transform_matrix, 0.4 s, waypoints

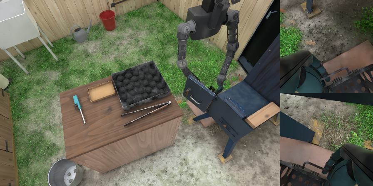R 457 -109 173, 22 58 -79, 6 -81 -58, 10, tips 15 38 123, 21 66 124, 4 61 124, -12 61 120. L 436 106 174, 29 -53 -80, 6 -82 57, 9, tips 15 -39 123, 20 -65 124, 4 -60 123, -12 -60 120. Base. Camera 1176 -964 1870, -53 10 -84, 31 95 -8
right matrix: 0.974 0.064 0.219 0.457 -0.076 -0.814 0.576 -0.109 0.214 -0.577 -0.788 0.173; gripper: 0.010; thumb: 0.015 0.038 0.123; index: 0.021 0.066 0.124; middle: 0.004 0.061 0.124; ring: -0.012 0.061 0.120
left matrix: 0.954 0.061 0.295 0.436 0.216 -0.821 -0.528 0.106 0.210 0.568 -0.796 0.174; gripper: 0.009; thumb: 0.015 -0.039 0.123; index: 0.020 -0.065 0.124; middle: 0.004 -0.060 0.123; ring: -0.012 -0.060 0.120
base: 0.000 0.000 0.000

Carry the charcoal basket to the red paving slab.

right matrix: 0.974 0.066 0.216 0.463 -0.072 -0.814 0.576 -0.111 0.214 -0.577 -0.788 0.135; gripper: 0.000; thumb: 0.021 0.062 0.113; index: 0.020 0.047 0.117; middle: 0.004 0.056 0.123; ring: -0.012 0.058 0.120
left matrix: 0.950 0.067 0.305 0.438 0.227 -0.818 -0.528 0.109 0.214 0.571 -0.793 0.136; gripper: 0.000; thumb: 0.018 -0.062 0.113; index: 0.020 -0.047 0.117; middle: 0.005 -0.052 0.119; ring: -0.012 -0.058 0.120
